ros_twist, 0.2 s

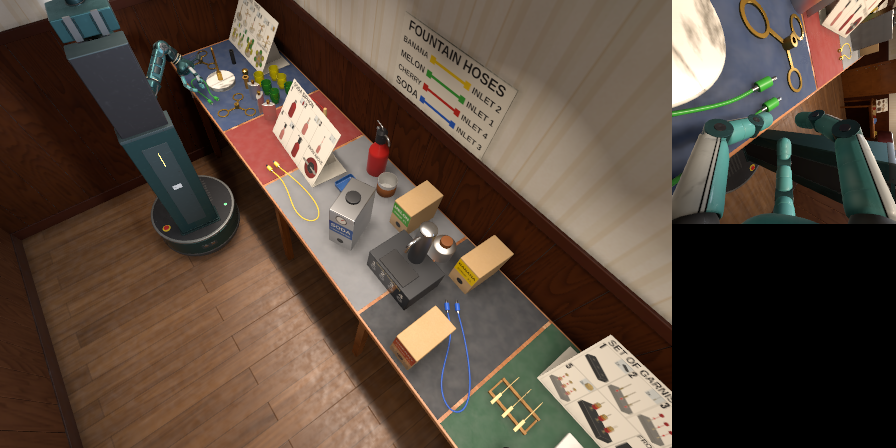R 178 -318 79, -79 -22 -57, -55 67 50, 32, tips 0 -24 152, 21 12 152, -21 12 152. Base. Camera -1589 -144 1374, 44 -26 -86, -49 -87 2

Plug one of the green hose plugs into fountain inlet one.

twist: {linear: {x: -0.009, y: -0.047, z: -0.023}, angular: {x: -0.32, y: -0.07, z: -0.51}}
gripper: {position: 0.032}
thumb: {thumb_x: 0.000, thumb_y: 0.000, thumb_z: 0.000}
index: {index_x: 0.000, index_y: 0.000, index_z: 0.000}
middle: {middle_x: 0.000, middle_y: 0.000, middle_z: 0.000}
cmd_vel: {linear: {x: 0.000, y: 0.000}, angular: {z: 0.00}}
